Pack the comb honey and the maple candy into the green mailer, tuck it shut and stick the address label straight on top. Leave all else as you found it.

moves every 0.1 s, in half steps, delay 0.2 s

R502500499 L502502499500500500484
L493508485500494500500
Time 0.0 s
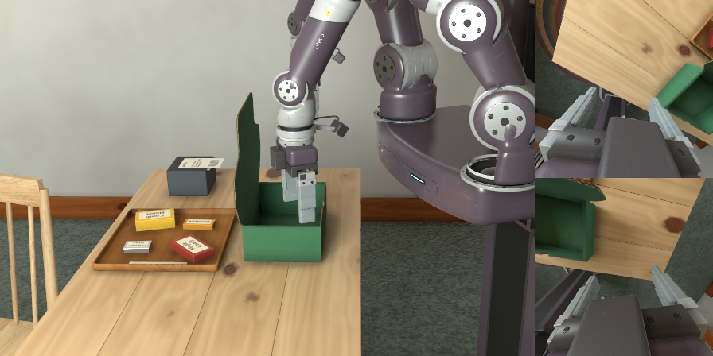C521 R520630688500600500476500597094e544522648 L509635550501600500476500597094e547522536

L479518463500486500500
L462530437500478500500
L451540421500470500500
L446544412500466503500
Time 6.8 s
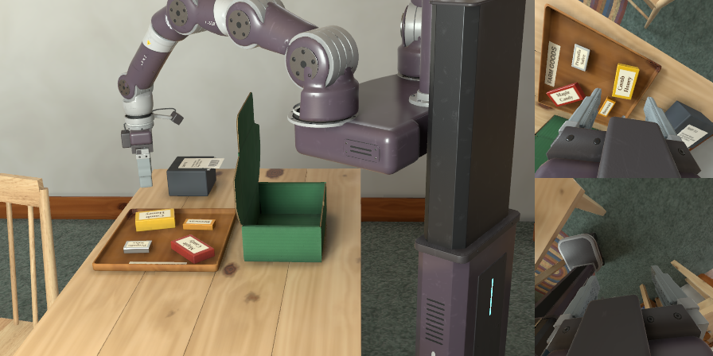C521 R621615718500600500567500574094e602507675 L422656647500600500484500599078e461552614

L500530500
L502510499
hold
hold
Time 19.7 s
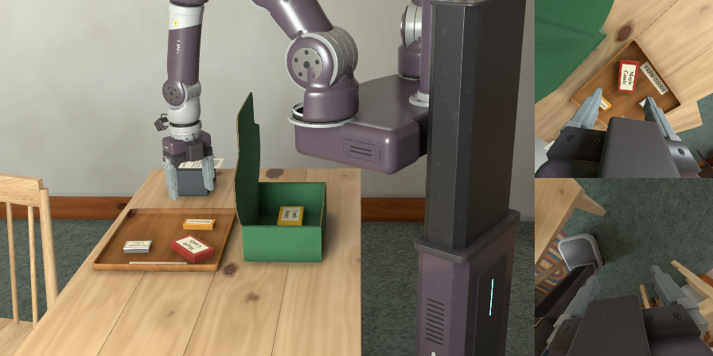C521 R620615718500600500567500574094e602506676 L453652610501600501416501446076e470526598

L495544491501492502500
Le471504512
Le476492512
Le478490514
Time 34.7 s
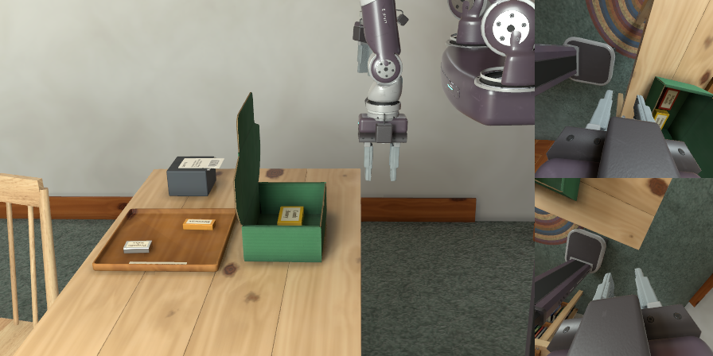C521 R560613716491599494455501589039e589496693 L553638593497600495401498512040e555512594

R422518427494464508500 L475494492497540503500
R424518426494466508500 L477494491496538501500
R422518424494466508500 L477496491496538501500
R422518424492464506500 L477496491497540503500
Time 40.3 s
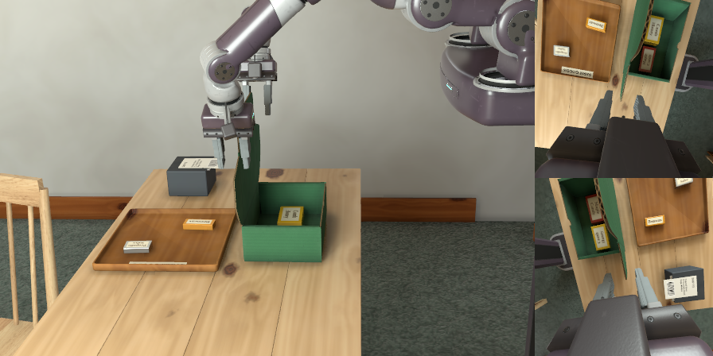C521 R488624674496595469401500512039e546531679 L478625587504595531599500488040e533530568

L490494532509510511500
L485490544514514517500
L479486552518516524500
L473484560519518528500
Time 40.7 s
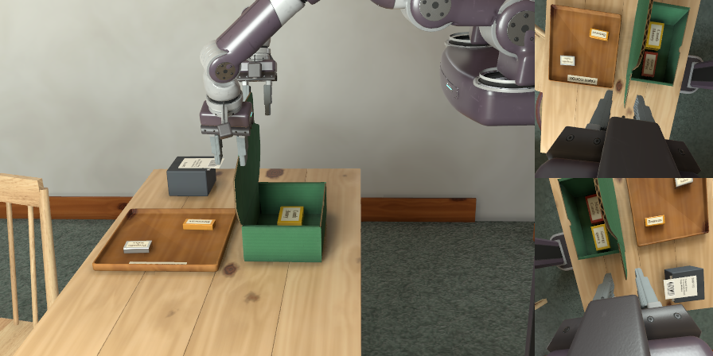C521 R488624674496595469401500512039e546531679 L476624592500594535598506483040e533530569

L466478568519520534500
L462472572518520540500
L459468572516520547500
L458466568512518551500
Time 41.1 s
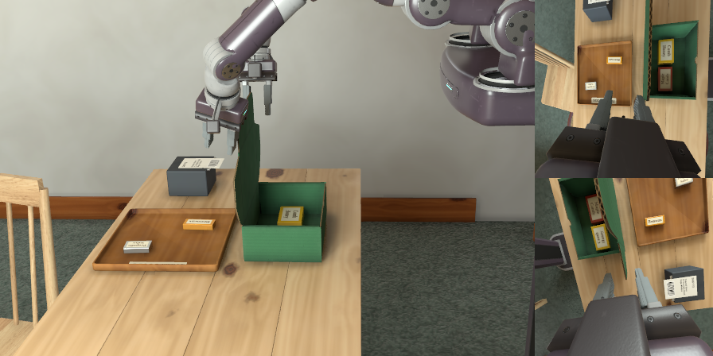C521 R488624674496595469401500512039e546531679 L469620605486587548591530472040e534529572

L457466560506514553500
L456468550500510552500
L463470540492508552500
L468476527483506548500e512488529
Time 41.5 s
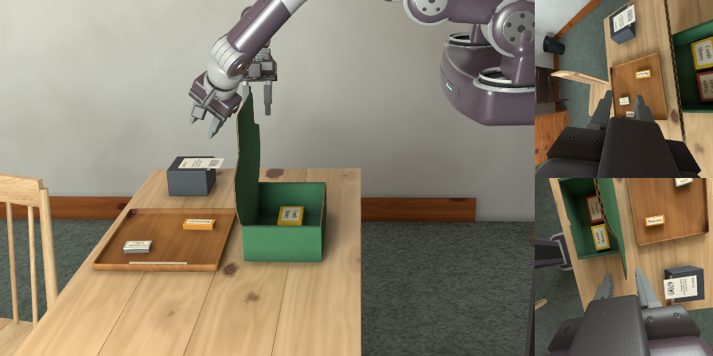C521 R488624674496595469401500512039e546531679 L460613619463575555570561464040e535527577

L477484517475502542500e512488529
L490496506469502534500e513488531
L505508496464502526500e515486530
L512520480460494515500e512490526
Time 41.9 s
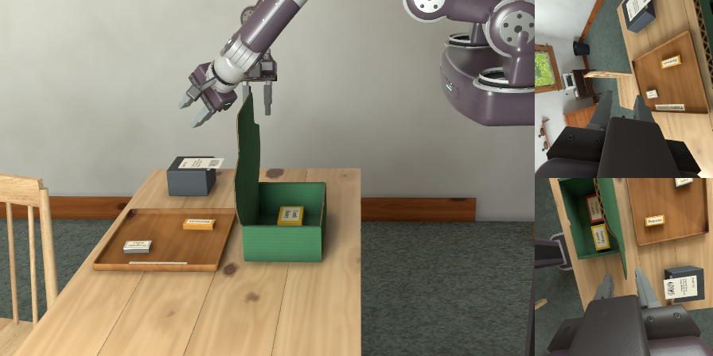C521 R488624674496595469401500512039e546531679 L453608624442567547547574452040e537525583

L502532443466472497500
L491546397482444479500e492518499
L498554368491428465500e484522485
L512556345493420458500e480524470
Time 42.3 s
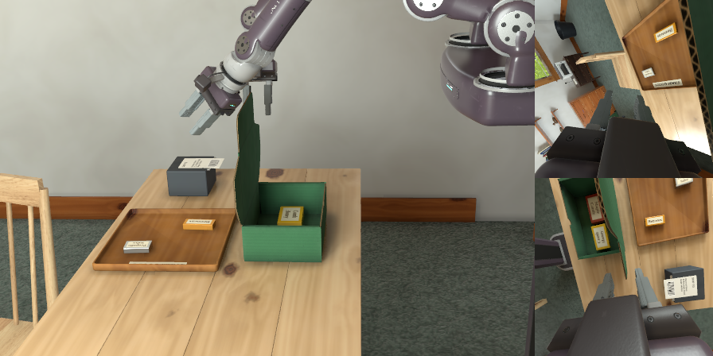C521 R488624674496595469401500512039e546531679 L454613617437574523550562440040e539523588

L548558372501438449500e482520463
L566546412510458447500e485516460
R504500499 L573532440515472447500e486514459
L569520464522482452500e489512459
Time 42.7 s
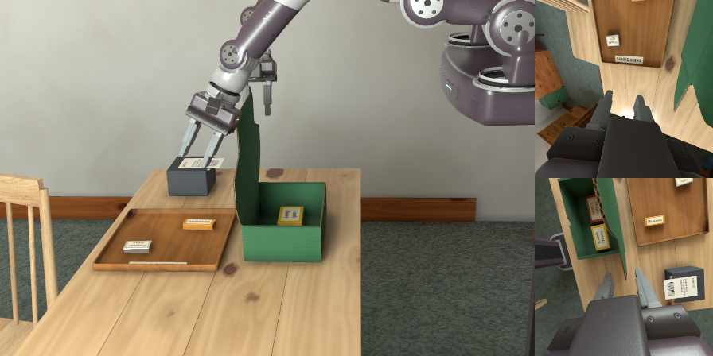C521 R488624674496595469401500512039e546531679 L459625590460591496588538472040e536528583

L561508485527490458500
L550498500531496466500
L539492509530498474500e494510468
L528488511528500481500
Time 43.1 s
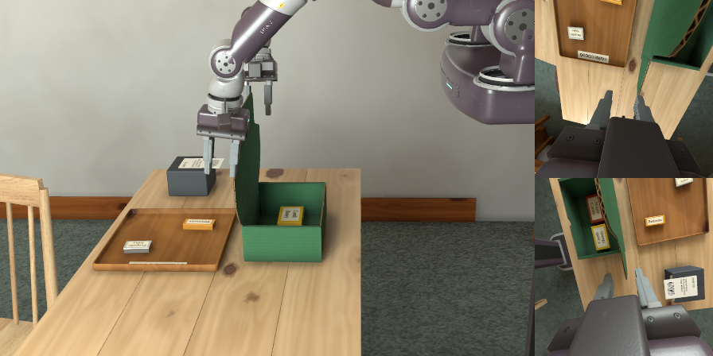C521 R488625674496595469401500512039e546531679 L473628584491599510599510487040e534529574

L519488510524500488500e497508479
L512490508518500493500e498506486
L507494505e499504493
Le499502498
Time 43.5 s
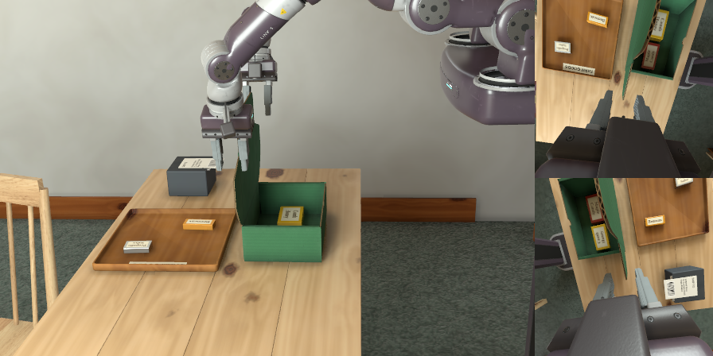C521 R488625674496595469401500512039e546531679 L478625586503596528599500489040e533531569

Le499502498
Le499502498
Le499502498
hold
hold
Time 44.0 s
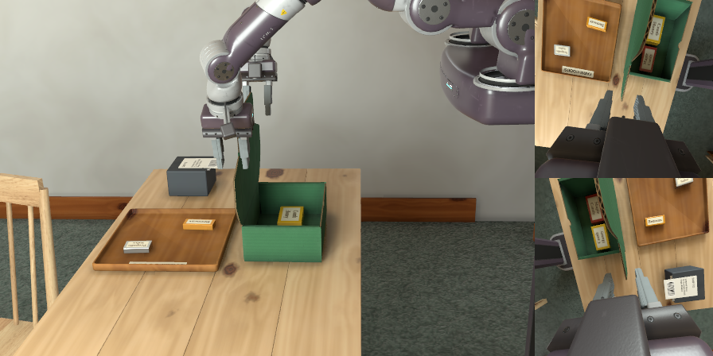C521 R488625674496595469401500512039e546531679 L478625587504595530599500488040e533531568

R500526494 L502526511503502500500
R500552487500502500497 L504550523503502500497
R499560483 L502560524
R499552483500500500497 L503552519
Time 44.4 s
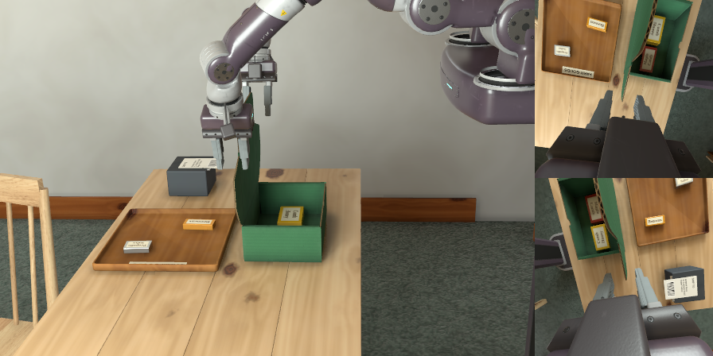C521 R488626674496595469401500512039e546532679 L478626588504595531599500488040e533532568

R501532489 L503530510500500500497
R505510496498500501497 L504510502
L504500499500500503497
R503500500501500502497
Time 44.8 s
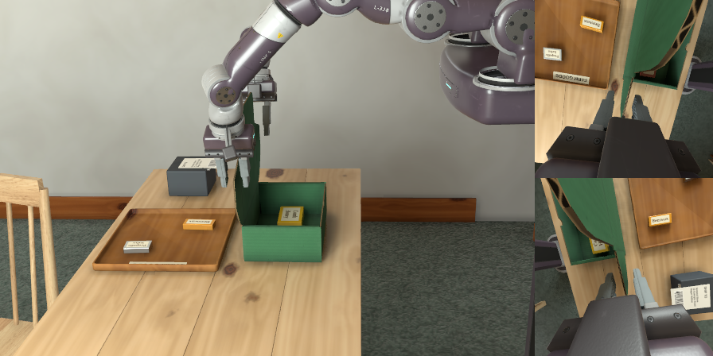C521 R488637671497595469401501512033e543540677 L478637592505595531599499487034e530540571

L501500502500500500497
R500502500500500500497
L502500499500500500497
R503500500
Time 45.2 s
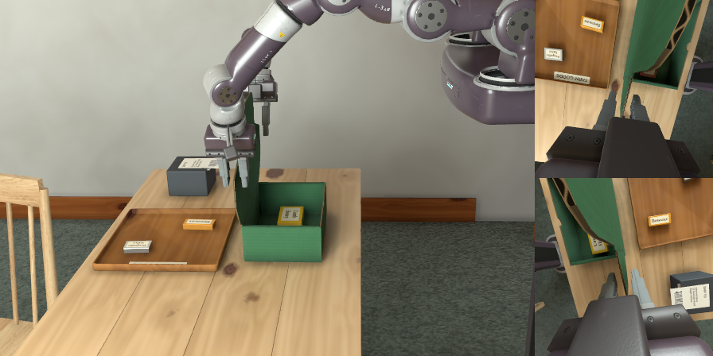C521 R488637671496595469401500512027e543539677 L479637592504595531599500487028e530539571

Le500500500
Le499502498
R503502500500500500497 L503502500500500500497e513522500
R502502499 Le513524500
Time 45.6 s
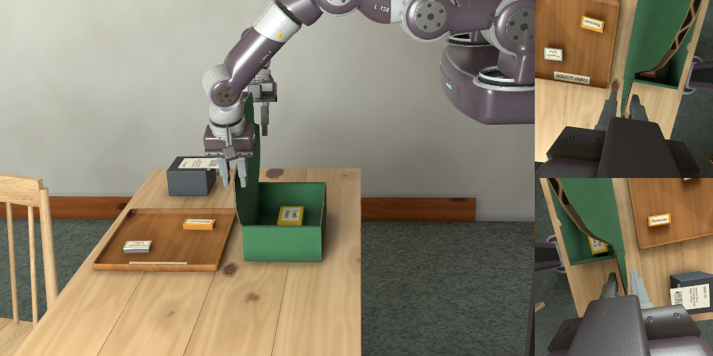C521 R488637671496595469401500513024e543540677 L478636592504595531599500487025e530539571

R502502499500500500497 L503504500500500500497e513522500
Le513520500
R504500499500500500497 L504502499500500500497e513520500
Le497498500
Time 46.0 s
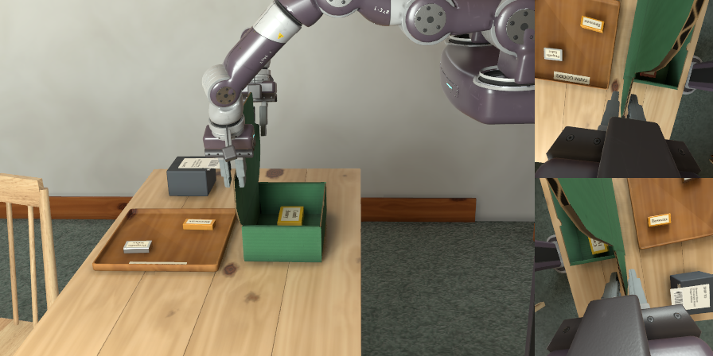C521 R488637671496595469401500513018e543540677 L478637592504595531599500487019e531540571

R503500500500500500497 L503500500500500500497e497494500
L500496500e498496501
R504506499500500500497 L504506499500500500497e516526500
Le500500500
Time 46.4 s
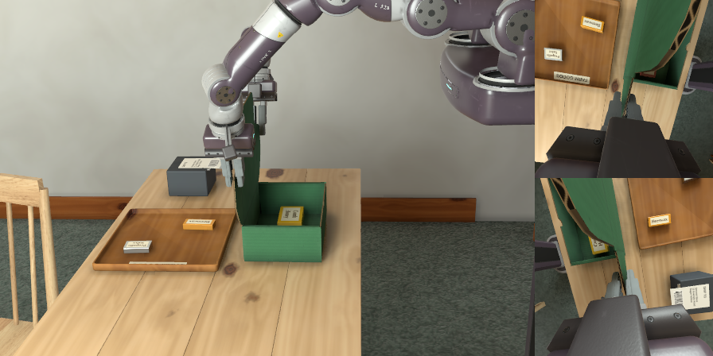C521 R488636671496595469401500513012e543539677 L478636592504595531599500487013e530539571

R502500499500500500497 L503502500501500502497e516520500
Re500500500 Le500500500
Le511514501
Le511516501
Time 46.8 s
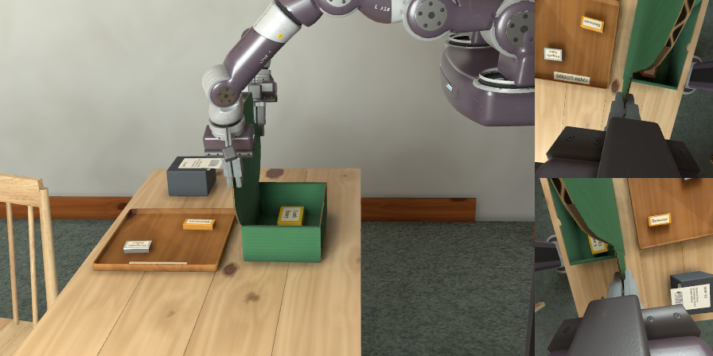C521 R488637671496595469401500513007e544540677 L478637592504595531599500487007e531540571

Le504504502
Le498502501
R504502499500502500500 L504500499500498500500e500498503
R506502498500510500500 L507502499500490500500e501492502
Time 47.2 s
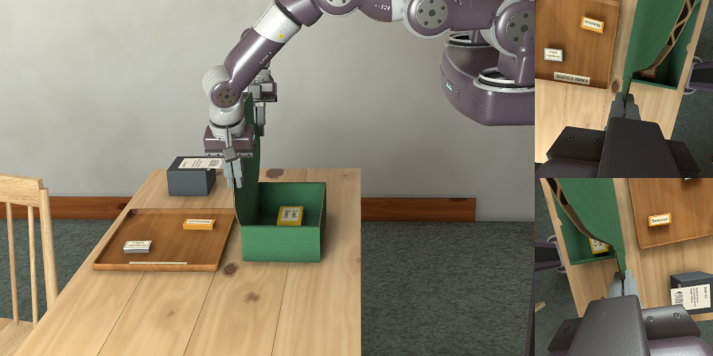C521 R488637671497595469401500513007e543540677 L478637592504595532599500487007e530540571

R510500497498520501500 L510500499500480500500e504484499
R515500495498530501500 L514500501503470500500e507476499
R515500495498534501500 L514500501503466500500e508472501
R515500493498536501500 L515500503503464500500e508472501
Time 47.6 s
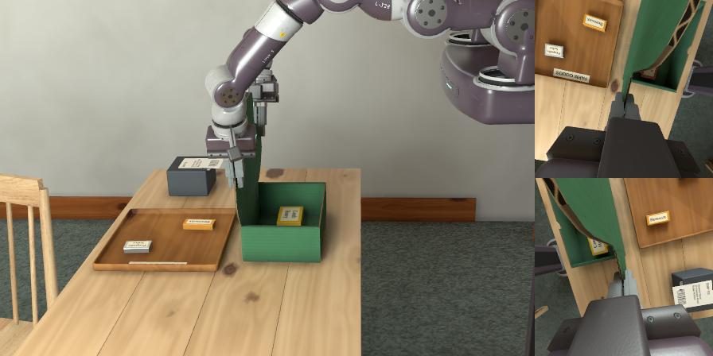C521 R488637670494595469402500520007e544538677 L479637592502595532600500495007e531537571

R515500493497538500500 L515500503503462500500e508474503
R515500493497538500500 L517500504503462500500e510474505
R513500491497538503500 L515500505503462500500e508476506
R512500490497538503500 L514500507503464500500e509478508
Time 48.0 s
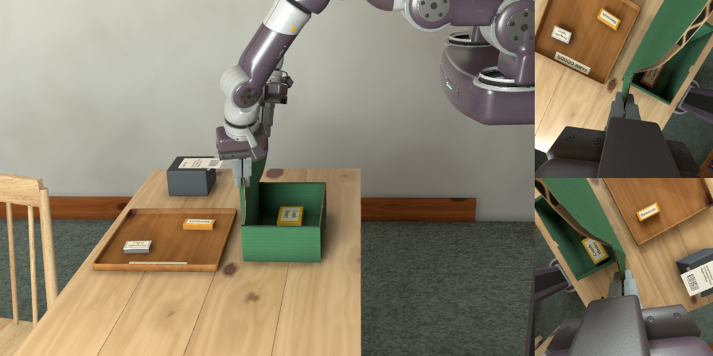C521 R491637669485594471411500545007e547533677 L482637592493594533598500521007e533532570

R511500488498536501500 L514500507503464500500e511480509
R511500488498536501500 L515500508503462500500e510482512
R511500488498536501500 L513500510504462502500
R509500489498536501500 L512500511503464503500
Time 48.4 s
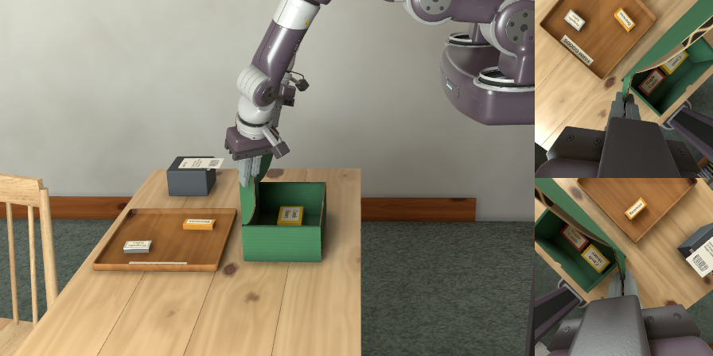C521 R493637668476594475426500568007e549529675 L484637593484594531588500547007e534527572

R508500488497536503500 L512500511501464502500
R508500488497538503500 L512500511503464500500
R508500488500538503500 L513502512504464502500
R507502486501536502500 L512502511501464502500
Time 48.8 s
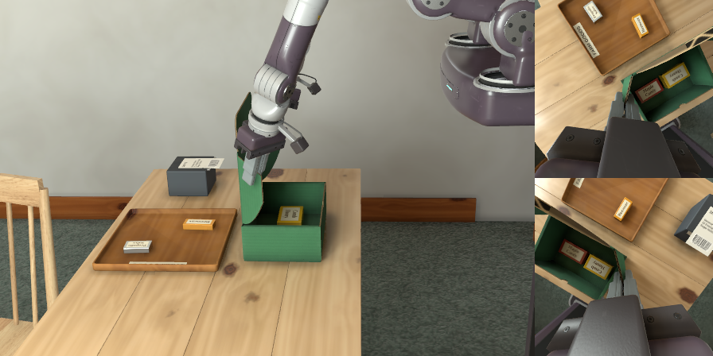C521 R495637666469593481447500585007e552526671 L486637595475593526572500569007e536524575

R507502486500536500500 L512502511500464500500
R507502486498536501500 L512502511501464502500
R508502485500536503500 L513502512501464504500
R510504487500536506500 L516504513502462506500e510496523
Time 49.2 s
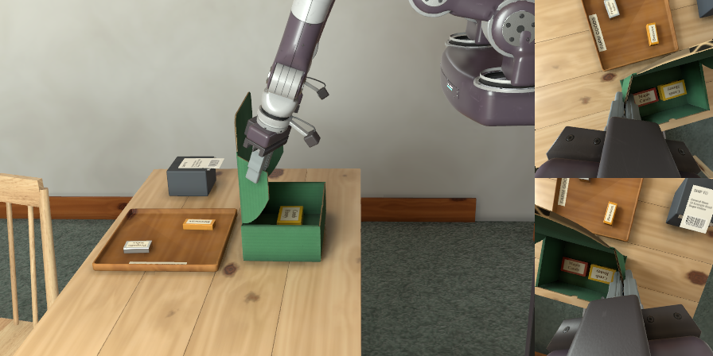C521 R496637663464593490473500596007e553525666 L488636597468593519551500586007e538522580

R511504485499536508500 L516504513502462509500
R513506484501534510500 L512508511503458513500
R520514486500532513500 L525516510501460517500
R524514488498528520500 L529510509498464525500
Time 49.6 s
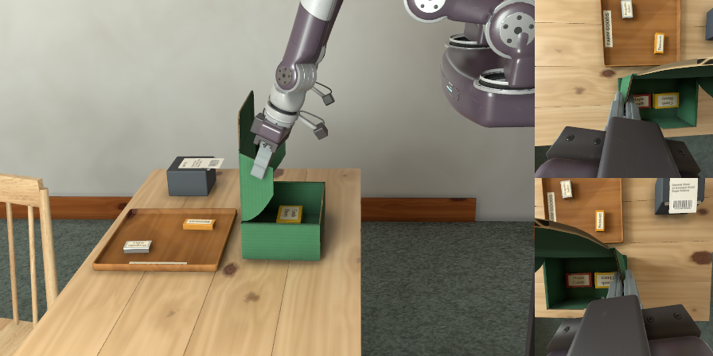C521 R497636660459591500500500600007e557525660 L490636600463592513528498596007e541521584

R531518490500524524500 L534516505493464532500
R534522497501518523500 L537520503488466539500
R529524497501510523500 L534522503485466541500
R525526495500506524500 L532524504482464544500
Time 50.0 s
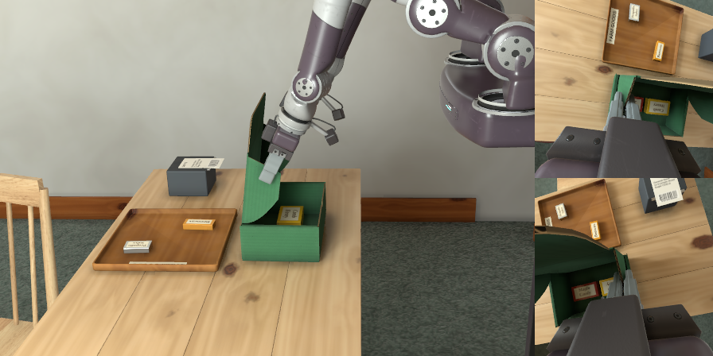C521 R501639657448585510521501598007e571534656 L494639600456588517514488598009e545525584

R527532495499502527500 L534532505481462548507
R532538494500500531500 L535540507482458552507
R530544492501500536500 L533546508481456555507
R526546494503500537500e377518458 L533550511477452556507
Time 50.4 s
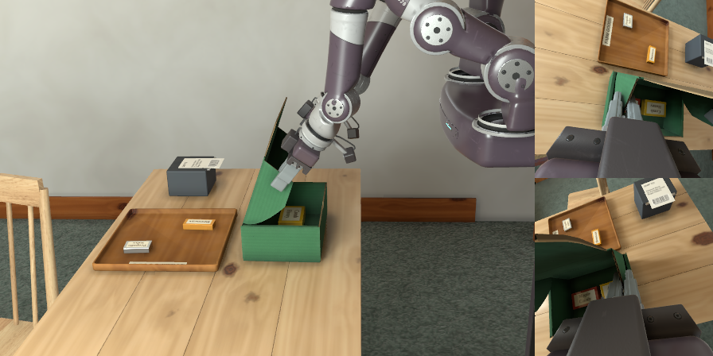C521 R507643656434574513525505597008e586546656 L500643600442578526517481597012e547531581

R521546497501500536500e373538456 L531552515479448555507
R520556493500498537500e415580462 L533560517481446564500
R520554496500498531500 L544572515484446574507
R517538501501500523500 L551578514486444583500
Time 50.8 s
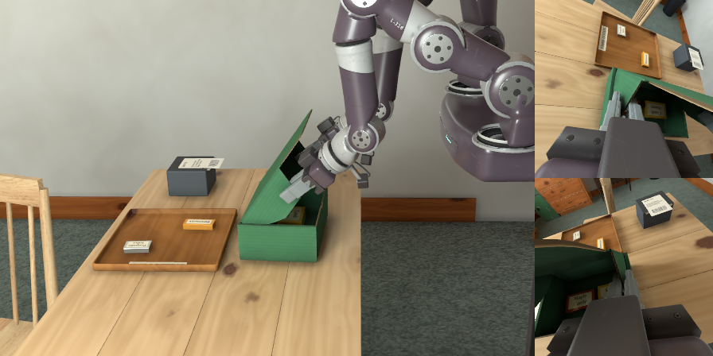C521 R512650655417554515523508597008e574553650 L503648599432566532522477595016e542542580

R515528503500500513500 L551578514488444584507
L549580514488444584507
L546582514488444584507
hold
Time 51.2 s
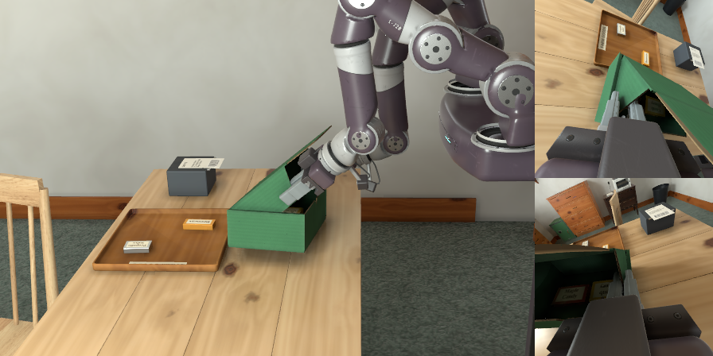C521 R515657654408537514520513597007e570568646 L504648599432566532522477595019e542542580

L547580515488444584507
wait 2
R500502500500500500500 L503502500500500500500
hold
R501502502 L501500502
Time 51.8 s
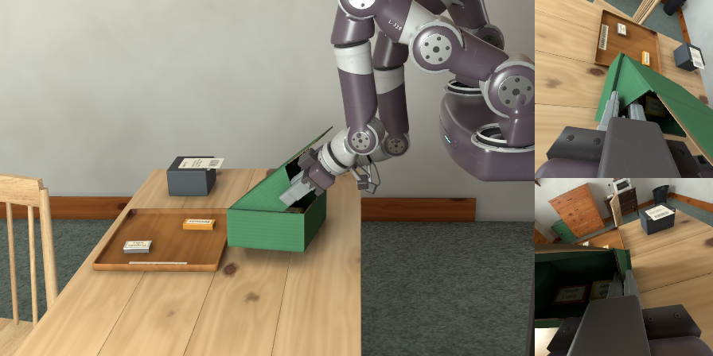C521 R515657654408536514520513597007e570569646 L504649598432566532522476595020e542542580

L501498502
hold
L503500500
L502508499502500499500
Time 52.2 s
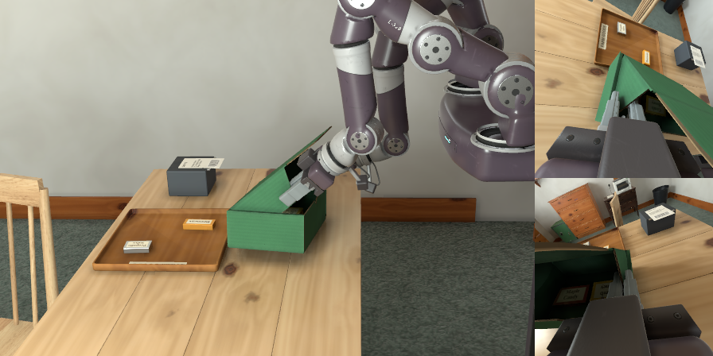C521 R515657654408536514520513597007e570568646 L503649598433567532522477595019e542542579

L503518497502502493500
L504524499501502492500
L504524502501500492500
L505524503499500490507
L503524503498500491500
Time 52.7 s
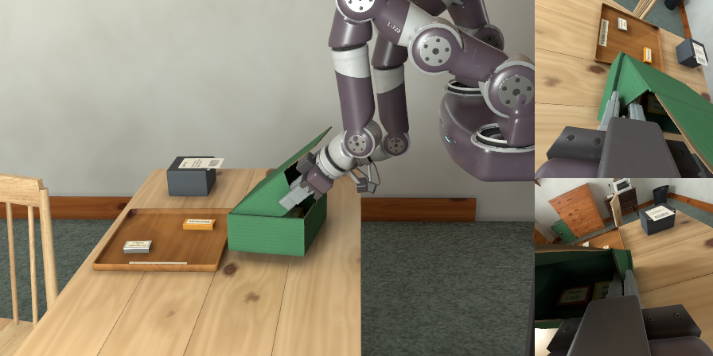C521 R515657654408536515520513597007e570568646 L503652598435569533523476594018e541544579

L504526502498500491500
L504524502499500493522
L503516500500500494500
hold
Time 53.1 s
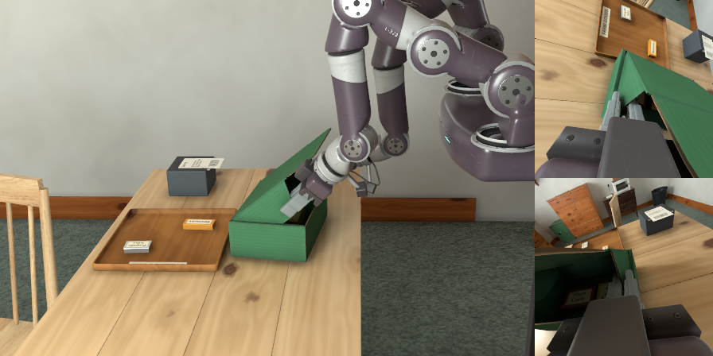C521 R515657654408536516521512597008e570568646 L504656598439573532521476595016e540546579

hold
hold
hold
L520498496500502497500e495488491
L539494490502506493500
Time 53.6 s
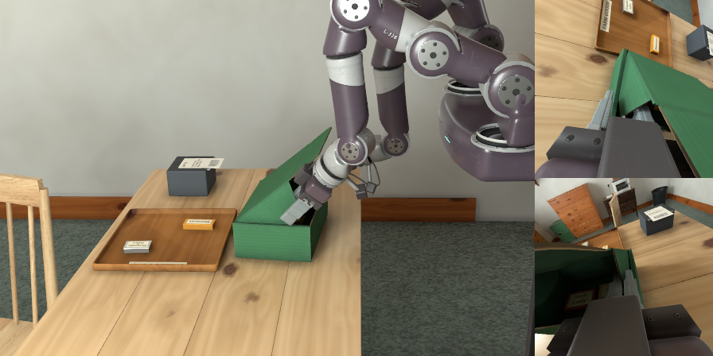C521 R515657654408536515521512597007e570568646 L504658598441574532520475595038e539547579

L546492487503508492500
L546492479505508490500
L533482464508512485500
L520476449509518479462
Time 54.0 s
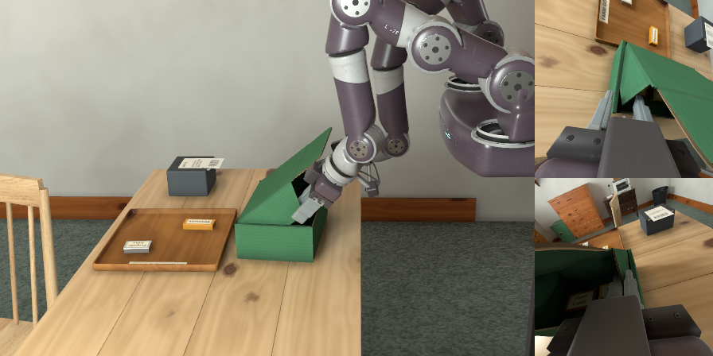C521 R515657654408536515521512597007e570569646 L512657596446576536523473593038e538545576

L510472444509522477500
L502468451510522475500
L498466467510522475500
L495466485508520475500
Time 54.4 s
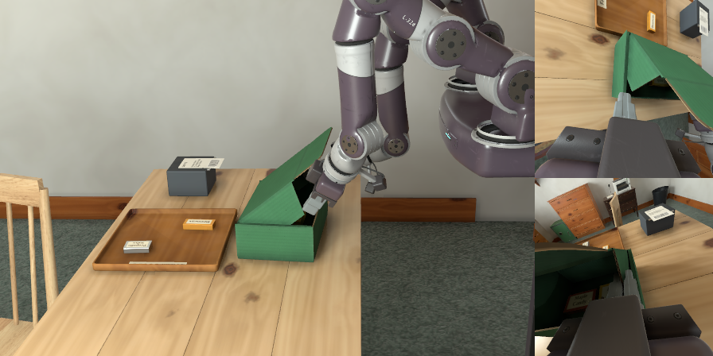C521 R515657654408536515521512597007e570569646 L515651587463580548530462587000e543538561

L497472497506516479500
L499480498504512483500
L502490499503508492500
hold
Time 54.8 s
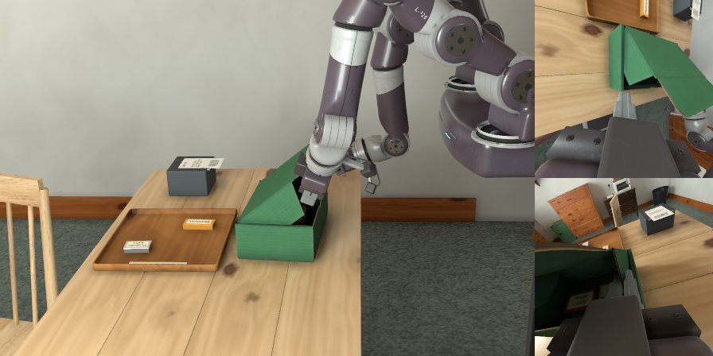C521 R515657654408536515521512597007e570569646 L515644584483581557534451580000e547533555

L501500502
hold
hold
L501498502
R502504499e498496501 L501492502e503486503
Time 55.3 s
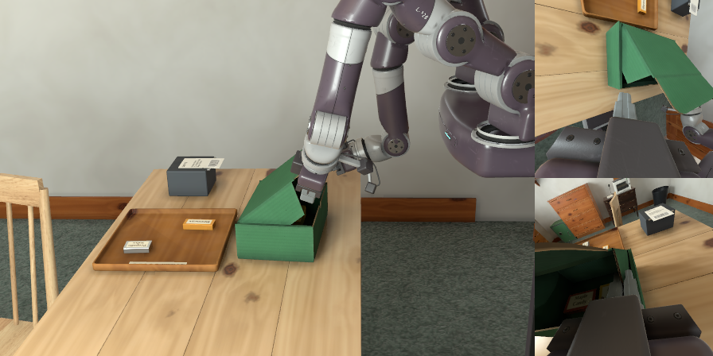C521 R515657654408536515521512597007e570569646 L514643583486580558535449579000e548533555

Re496498501 L504484502e501478502
R503504500e494496500 L503478500e501472502
Re494496500 L501474502e501468502
Re494496500 L501470502e501464502
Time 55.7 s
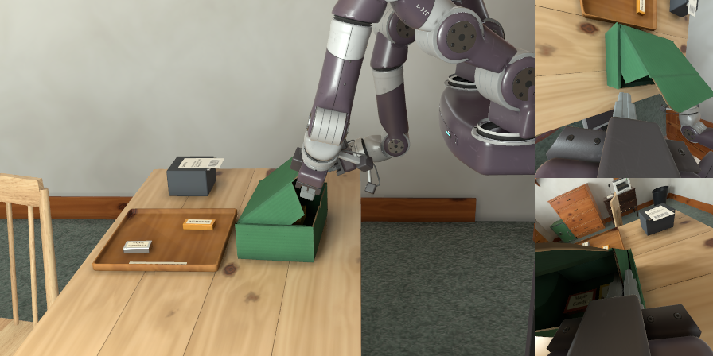C521 R515657654408536515521512597007e569569645 L515641584486580558535449579000e548531555

Re494496500 L501466502e501460502
Re494496500 L503462500e504456502
Re496496501 L503460500e504456502
Re497496500 L504460502e504456502
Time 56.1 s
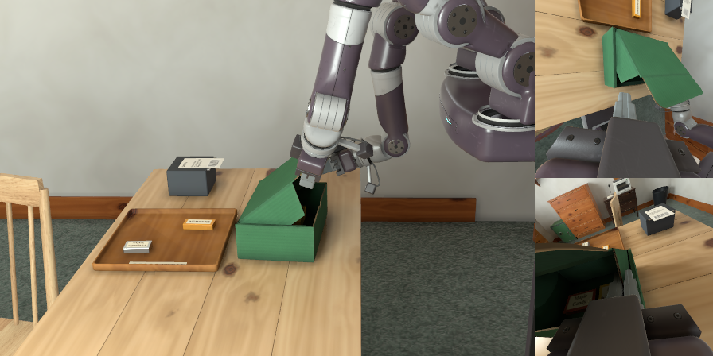C521 R515657654408536515521512597007e568569645 L514634584486580558535450579000e548524555

Re497494500 L503460503e503456503
Re497494500 L501462502e501458502
R503502500e498494501 L501466502e500460500
Re498494501 L503470500e498464501
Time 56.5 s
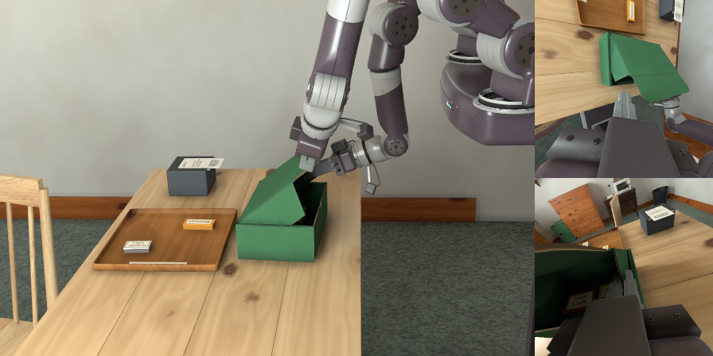C521 R515657654408536515520512597007e567569645 L515625584486580558535450579000e548515555

Re498494501 L504476502e501470502
R503500500e498494501 L503482500e501476502
L501488502e501482502
L501494502
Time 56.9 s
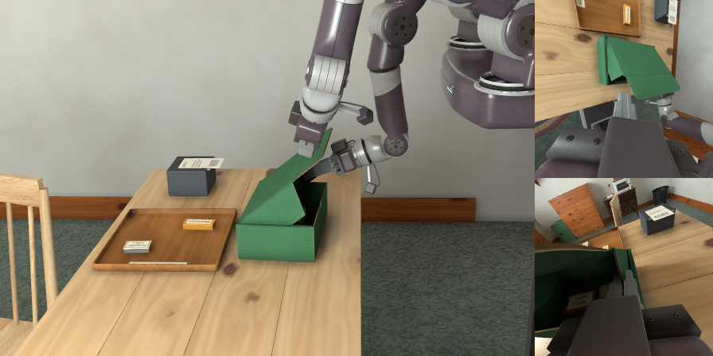C521 R515657654408536515520512597007e567569645 L514618583486580558535450579000e548508555

hold
L504500502
hold
hold
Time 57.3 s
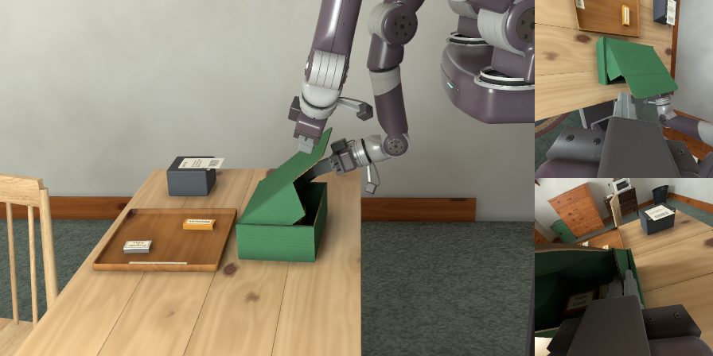C521 R515657654408536515520513597007e567569645 L514617583486580558535449579000e547507555

L515496527499498498500
L527490556499494498500
L524490587
L516492605498498501500
L508492614500498500500
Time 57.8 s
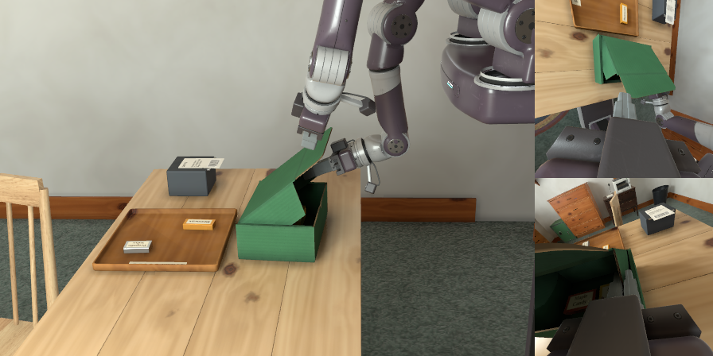C521 R515657654408537515521513597007e567568645 L517616589485581557533450580000e549504559

L505494617
L502494616
L502496614
L511514609
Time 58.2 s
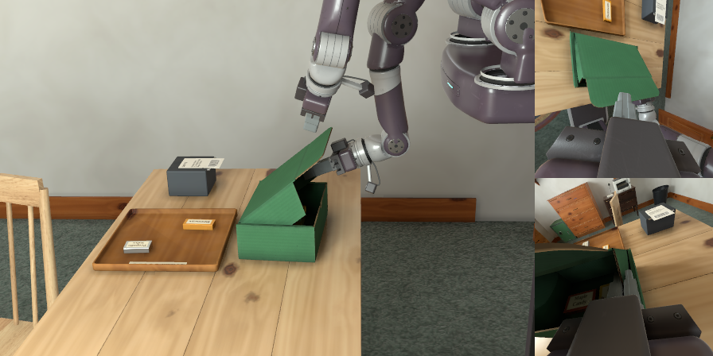C521 R515657654408537515520512597007e567568645 L518614612485581556531450581000e550503576

L524534598
L534548568
L538550536
L539546512
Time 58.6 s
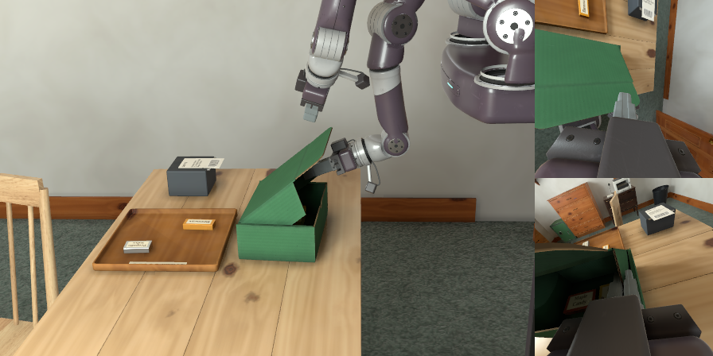C521 R515657654408537515520512597007e567568645 L520617634485582556531450581000e551506592

L536538499501500502500
L523522496
hold
hold
